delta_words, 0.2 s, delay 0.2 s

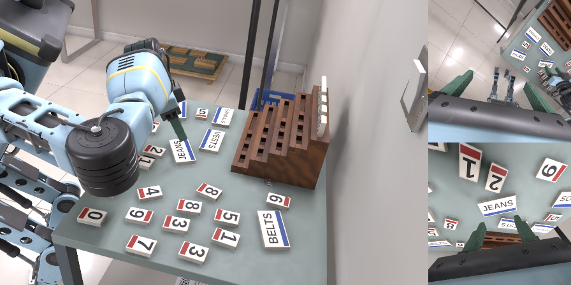R -46 514 781, 37 92 11, -28 0 96, 61. L -115 210 1113, 0 100 0, 21 0 -98, 110. Base. Camera 594, 5 58 82, 100 -8 0

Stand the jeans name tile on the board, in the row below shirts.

R right 2 down 21 open 48 L right 0 B500500500
